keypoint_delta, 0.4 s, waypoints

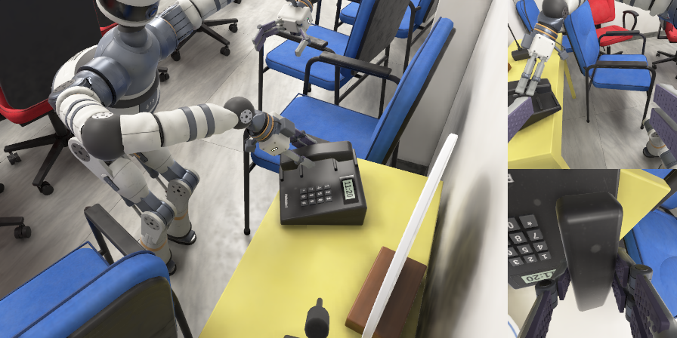R 115 709 763, 69 70 19, -2 -25 97, 43. L 47 583 1042, -48 36 -80, -84 10 54, 120. Camera 1552, -1 71 71, 100 2 0

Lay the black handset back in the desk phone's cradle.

R502508512502496518500501493 L500500500
